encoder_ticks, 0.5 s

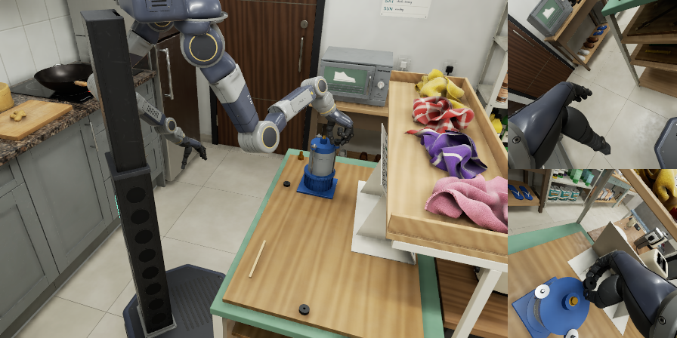R joints 16 32 -41 75 -5 -73 47, 593 -165 1030, 0 1 -100, 93 -36 -1, 19, tips 15 30 124, 24 65 125, 7 64 125, -9 40 59, -21 40 53. L joints 2 -39 12 80 35 -5 -26, 191 289 797, 0 0 -100, -96 -29 0, 96, tips 15 12 123, 21 -106 124, 4 -106 125, -13 -107 122, -28 -104 102. Torso joints 815. Base. Camera -230 -1092 1655, 39 75 -53, 89 -45 2
2233,2408,1583,2898,1986,1221,2577,19,15,30,124,24,65,125,7,64,125,-9,40,59,-21,40,53,2068,1600,2189,2955,2447,1991,1756,96,15,12,123,21,-106,124,4,-106,125,-13,-107,122,-28,-104,102,815,0,0,2048

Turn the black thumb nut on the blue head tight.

1966,2600,1741,2548,1866,921,3225,4,17,48,119,22,55,123,6,55,121,-10,42,57,-21,41,52,2070,1601,2189,2955,2446,1990,1755,96,15,12,123,21,-106,124,4,-106,125,-13,-107,122,-28,-104,102,815,0,0,2048
